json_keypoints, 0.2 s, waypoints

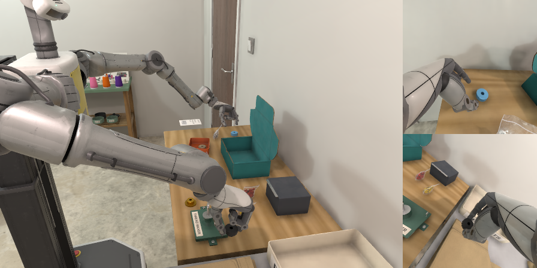R 474 -536 151, 0 1 -100, 100 -9 0, 14, tips 15 30 134, 17 72 135, 7 49 68, -11 46 60. L 828 293 52, 3 -66 -75, -100 -4 0, 32, tips 13 -17 134, 16 -85 136, 7 -47 80, -11 -44 71. Base. Camera 260 -990 636, 27 87 -42, 95 -30 -1
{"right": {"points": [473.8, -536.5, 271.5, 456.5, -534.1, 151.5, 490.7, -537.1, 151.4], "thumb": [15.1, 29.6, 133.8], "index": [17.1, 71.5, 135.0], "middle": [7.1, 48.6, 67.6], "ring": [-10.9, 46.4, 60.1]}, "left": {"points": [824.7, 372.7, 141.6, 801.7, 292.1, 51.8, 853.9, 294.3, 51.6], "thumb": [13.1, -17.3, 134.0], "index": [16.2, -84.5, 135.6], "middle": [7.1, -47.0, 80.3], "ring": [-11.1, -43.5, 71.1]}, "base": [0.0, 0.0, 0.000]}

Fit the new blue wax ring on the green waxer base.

{"right": {"points": [473.9, -536.2, 271.8, 463.7, -534.5, 151.9, 483.7, -536.2, 151.8], "thumb": [12.1, 43.6, 129.9], "index": [18.4, 58.7, 132.0], "middle": [7.1, 47.9, 68.2], "ring": [-10.9, 45.7, 60.2]}, "left": {"points": [825.2, 355.6, 124.7, 802.6, 275.0, 34.8, 855.3, 277.3, 34.9], "thumb": [13.0, -17.4, 134.0], "index": [16.2, -84.7, 135.6], "middle": [7.1, -47.1, 80.4], "ring": [-11.1, -43.5, 71.2]}}
